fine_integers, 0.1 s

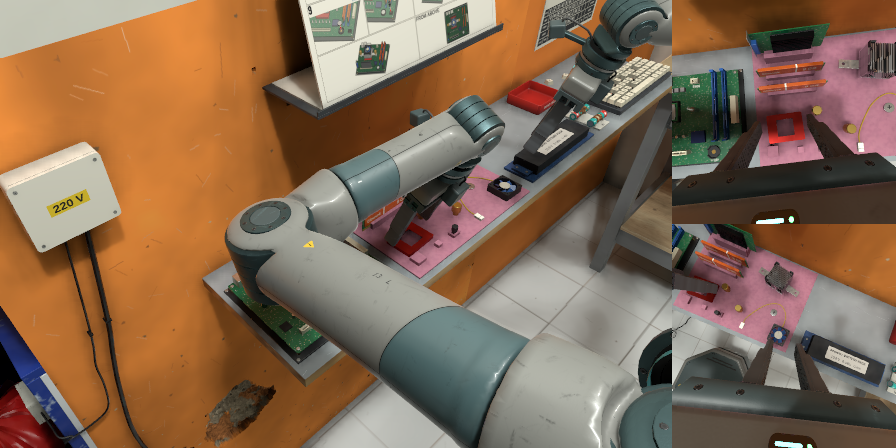R 500 -360 981, 33 9 -94, 26 -96 0, 39. L 568 -89 891, 36 1 -93, 4 -100 0, 83. Base. Camera 122 486 1533, 56 -50 -66, -68 -73 -2
49961,-36050,98127,-30256,-4049,-5323,3944,56844,-8911,89113,-30839,-644,-5743,8344,0,0,0

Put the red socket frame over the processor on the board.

49980,-36049,98118,-30252,-4045,-5321,3944,56987,-9045,87628,-30828,-687,-5739,8344,3,-2,2
